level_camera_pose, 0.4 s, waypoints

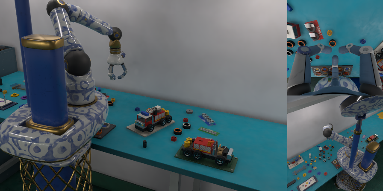R -141 613 1699, 1 100 -1, 57 -1 -82, 20, tips 0 -18 132, 16 9 132, -16 9 133. Base. Camera 757, 1 39 92, 100 -2 0
R465653675501600499557499418020t500500500i500500500m500500500 B500500500

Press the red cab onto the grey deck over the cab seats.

R433657695500600500579500438021
